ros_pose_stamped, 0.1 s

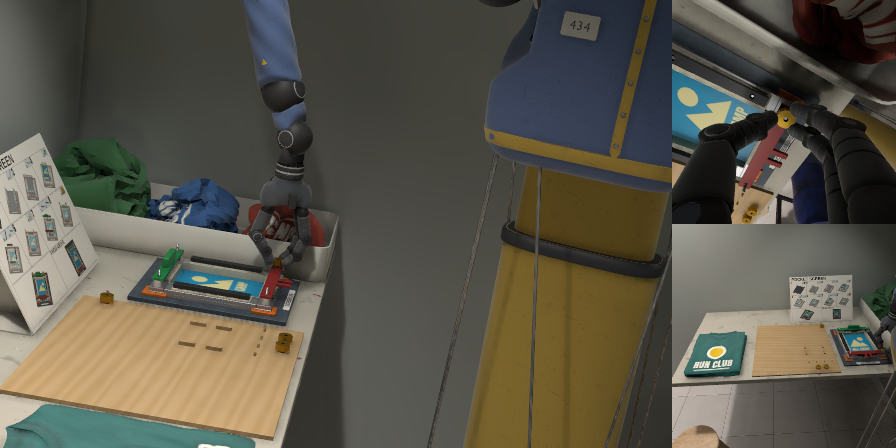R 26 -609 74, 0 0 -100, -67 75 0, 13, tips 0 -19 176, 15 17 178, -15 16 178. Camera 2032 233 803, -90 -33 -28, -38 92 15
pose: {position: {x: 0.0258, y: -0.6092, z: 0.0743}, orientation: {x: 0.357, y: -0.934, z: -0.001, w: 0.000}}
gripper: {position: 0.0133}
thumb: {thumb_x: 0.0000, thumb_y: -0.0192, thumb_z: 0.1764}
index: {index_x: 0.0152, index_y: 0.0171, index_z: 0.1783}
middle: {middle_x: -0.0152, middle_y: 0.0161, middle_z: 0.1781}

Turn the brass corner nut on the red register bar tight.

pose: {position: {x: 0.0250, y: -0.6097, z: 0.0751}, orientation: {x: 0.151, y: -0.989, z: -0.002, w: 0.000}}
gripper: {position: 0.0002}
thumb: {thumb_x: 0.0000, thumb_y: -0.0075, thumb_z: 0.1717}
index: {index_x: 0.0152, index_y: 0.0079, index_z: 0.1752}
middle: {middle_x: -0.0152, middle_y: 0.0077, middle_z: 0.1752}
